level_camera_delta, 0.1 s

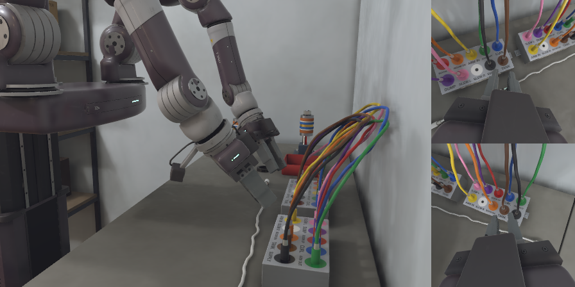R 84 225 650, 61 78 15, 26 -2 -97, 22. L 154 248 942, 44 79 -44, -72 1 -69, 22. Base. Camera 1257, 0 20 98, 100 0 0

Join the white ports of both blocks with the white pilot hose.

R466479496495493515500 L474478525512505510500 B500500500
